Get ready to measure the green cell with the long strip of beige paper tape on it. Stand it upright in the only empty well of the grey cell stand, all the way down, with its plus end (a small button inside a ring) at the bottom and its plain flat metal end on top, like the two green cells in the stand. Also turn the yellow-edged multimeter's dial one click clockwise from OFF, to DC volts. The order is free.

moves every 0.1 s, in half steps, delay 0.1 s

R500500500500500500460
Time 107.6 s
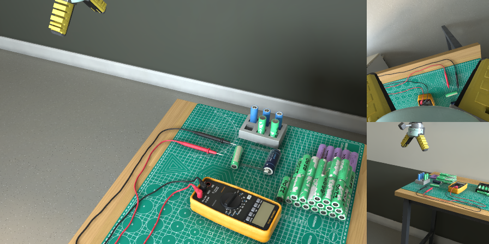C540 R438610469499600500555501583087e475558489

R512508489500504500460
R529520474498512501460
R552534457496522500500
R565546448494530501500
R560542451494528501460
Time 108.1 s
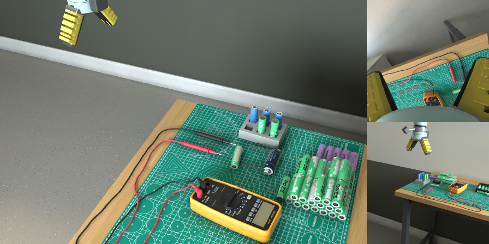C540 R446616463499600498565502576080e479560486

R543528466496520502460
R528518481498514501463
R524518485497514499500e513494495
R524518485497514499500e505468497
R527514482498510501500e507466496
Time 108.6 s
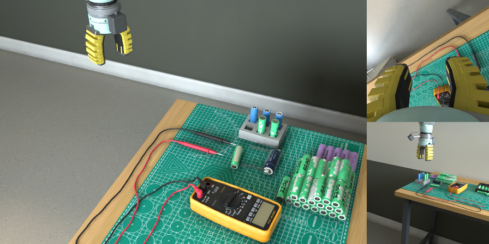C540 R456623456498600496577504563040e488562483

R535516475496512502500e512484494
R553534468496524500500e528506488
R578550460493534499500e541516483
R588554461493538499500e550522483
R592552464492538497500e555524485
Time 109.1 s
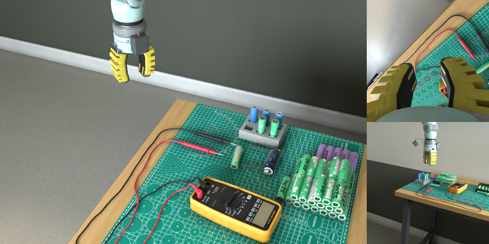C540 R470632447497600492589506546033e493560480

R592554468490540498500e559528488
R594554474492540497500e563532487
R595554478491538496500e567540490
R594554481491538496500
R596554489491538496500
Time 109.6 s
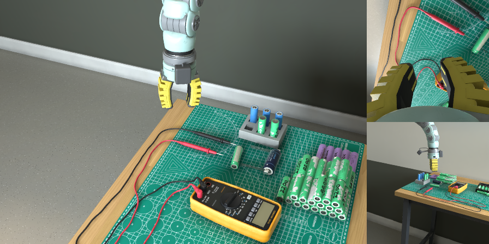C540 R495646440496599486599506512033e509568476

R597554492491538496500
R599554496491538496500
R592550500491534496500
R573538503494526497500
R551526503496516497500
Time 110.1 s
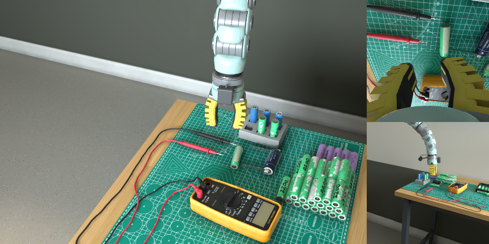C540 R520660438495598481598501479033e529579477

R523512501
R507504501499502498500
hold
hold
hold
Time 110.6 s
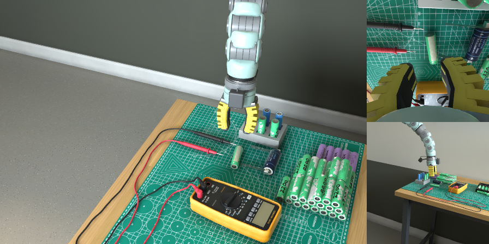C540 R525663439495598480596500474033e534582477

hold
R497498499
R496498497
hold
hold
hold
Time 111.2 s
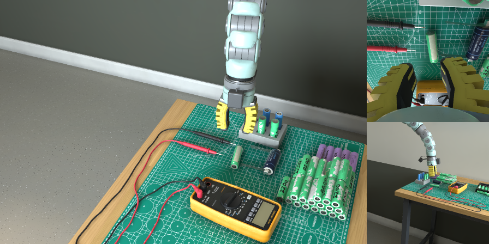C540 R525663438495598480596500474033e533582477

R500502500
R500514500e500512500
R500530500e500528500
R499542503e500542500
R500544500e500542500
R502538499e500538500
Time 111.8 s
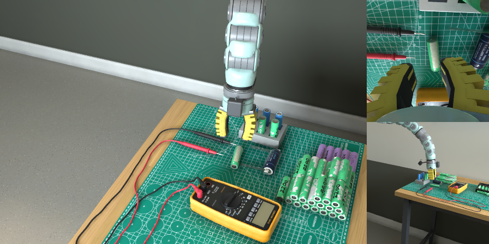C540 R524669439495598480596500474033e533588477

R500524500e502528504
Re502512504
hold
R502502499
hold
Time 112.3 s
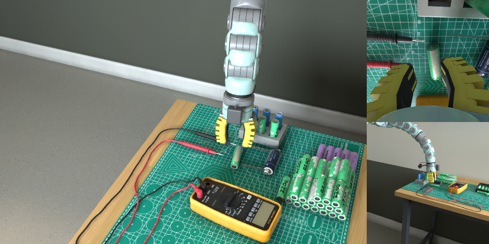C540 R525674438495598480596500474033e533593477

hold
hold
hold
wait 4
R502502499500500500495
R504504498
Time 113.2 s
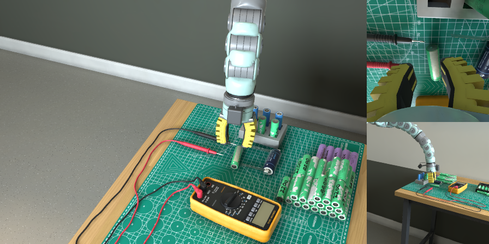C540 R525674438495598480597500474033e534594477

R504508495500502500500
R504510495
R505510497500502500500
R505510497
R502510499
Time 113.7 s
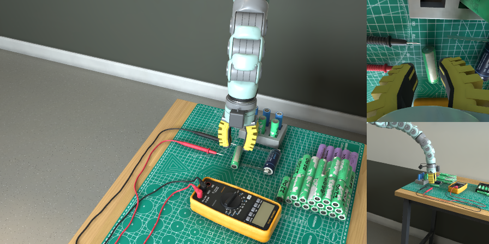C540 R526676437495598480596500473030e535596477

R500510500
R502510499
R502510499
R500510500
R499512498
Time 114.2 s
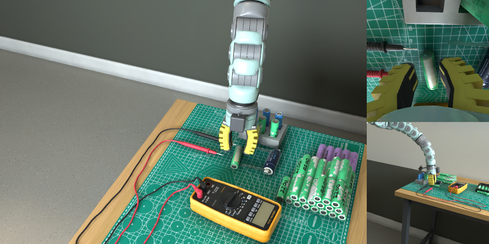C540 R526679437495598480596500472030e535599477

R499512498
R500512500
R499512503
R499512503
R500510500
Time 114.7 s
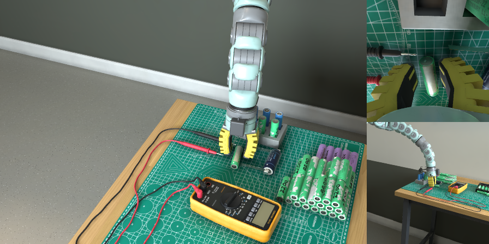C540 R526682437494598480596500472030e534602477

R500500500
R500500500500500500496
hold
hold
R500500500500500500490
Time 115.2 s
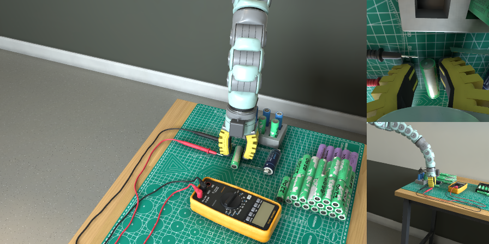C540 R526682437495598480596500472029e534602477

R500500500500500500490
R500500500500500500504
hold
R500498500500500500496
hold
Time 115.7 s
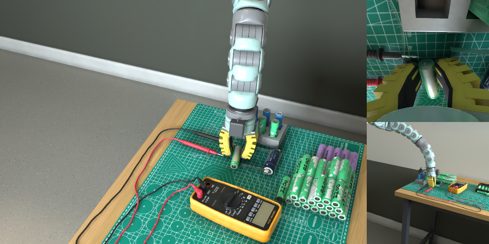C540 R526682437495598480596500472020e534602477

hold
hold
hold
hold
R502500499500500500496
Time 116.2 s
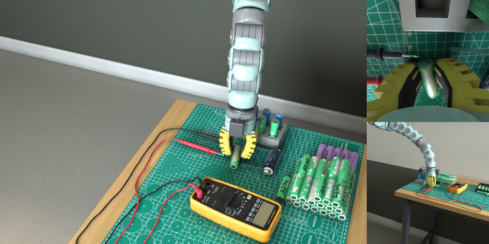C540 R526682437494598480596500472019e534602477

hold
hold
R499494498
R499484498
R498474496
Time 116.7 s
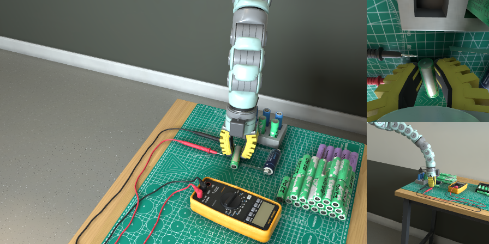C540 R526682437494598480596500472018e534602477

R499466494
R497462490
R497462490
R499470494
R498478496500500500491
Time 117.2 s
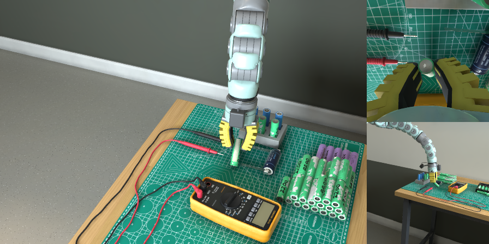C540 R526673435495598480596500472018e535595476

R498488496498500501491
R499494498500500500491
hold
hold
R500500500500502500496
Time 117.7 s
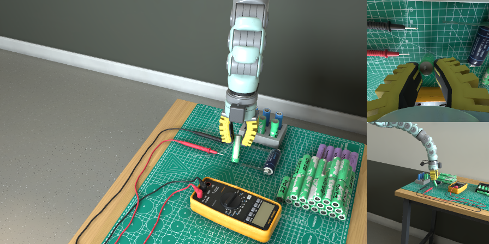C540 R526670435495598480596500472017e534592477

hold
hold
hold
hold
hold
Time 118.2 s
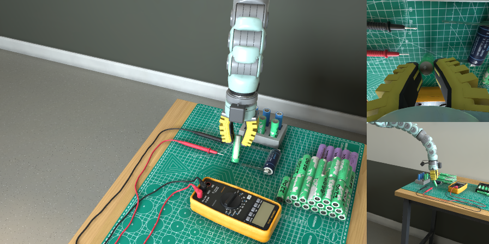C540 R526670435495598480596500472017e535592477

hold
hold
hold
R502500499
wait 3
R499488503503506496500
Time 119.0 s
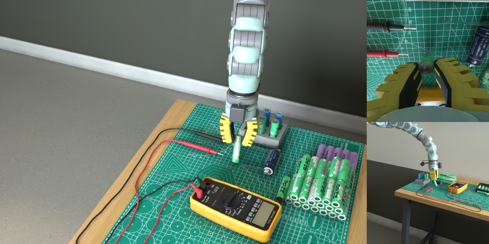C540 R526670435495598480596500472017e535592477

R500474504503512489500
R500468504507520483500
R499472507510524481500
R494478510512526480500
R494482514514526479500
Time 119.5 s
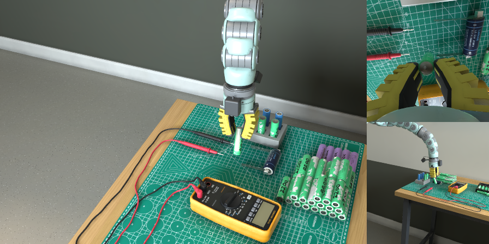C540 R526664436503599485591491459017e531587476

R497484515514528479500
R498486517515528481500
R498492519515526481500
R498496522517526480500
R499498523518526482500
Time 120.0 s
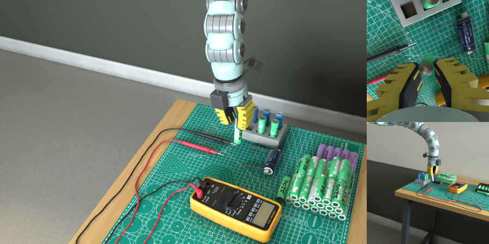C540 R525660440518598495575483436017e524584475

R499498523519526484500
R501500524519526484500
R504502525521526484500
R506502524521524484500
R507502523521524484500
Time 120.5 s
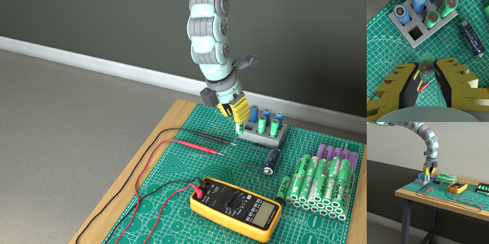C540 R525660447533594505555485418017e517585474

R511504521522524486500
R514506518523524488500
R516506514520520490500
R515506512514514493500
R511504508507506496500
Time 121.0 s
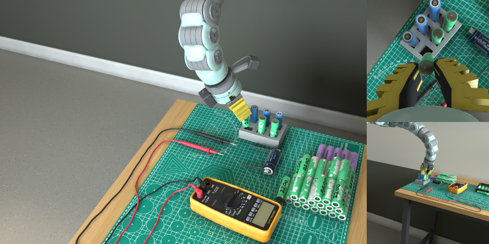C540 R528661452546587515535497406017e513588473

hold
hold
hold
hold
R500502500
R501504502
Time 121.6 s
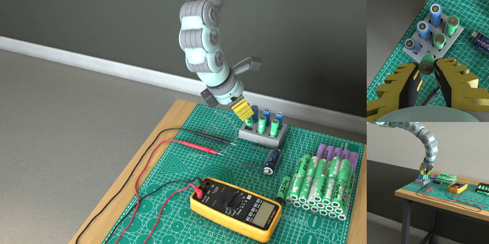C540 R529662453548586516532500405017e513589473

R501508502
R501508502
R500508500
R500508500
R500508500
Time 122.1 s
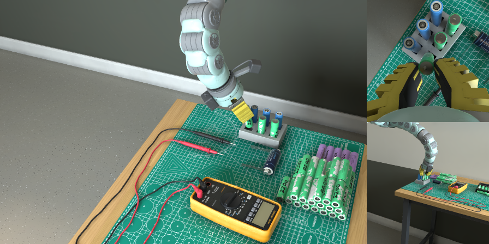C540 R529664453548586516532500405017e513590473

R500506500
R499504498
R497504499
R497504499
R502504499498500505500
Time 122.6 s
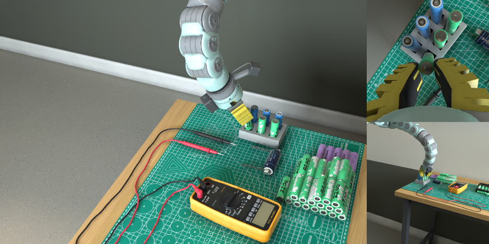C540 R529665453548586516532500405017e513592473

R505504502496500513500
R511502503495500516500
R513502503493500517500
R509504504494500519500
R511504503494500519500
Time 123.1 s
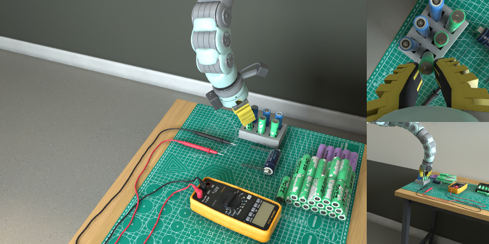C540 R531666453537592512532500405017e518589474

R510504502495500516500
R505506502497500511500
R504510503498500505500
R500512500
R500512500
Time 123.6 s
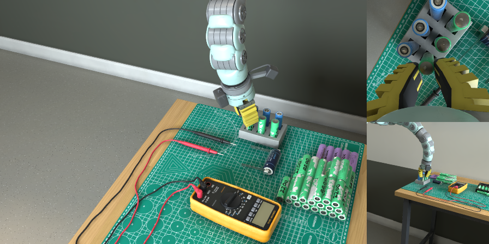C540 R533668454528596509532500405017e523587476

R498512501
R500510500
R500500500500500500504
R498498501500500500504
hold
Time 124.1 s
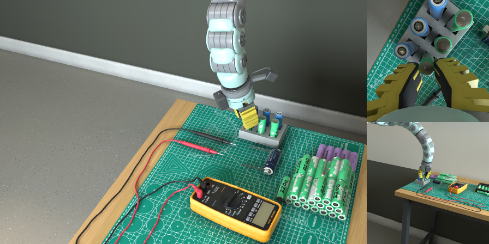C540 R533670454528596509532500405017e524588475

R500500500
hold
hold
R500500500500500500510
hold
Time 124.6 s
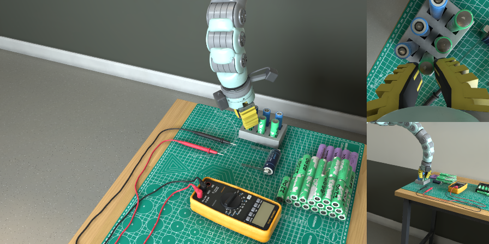C540 R533670454528596509532500405020e524588475

hold
R500496500
R500490500
R500476500
R499464498500498500500
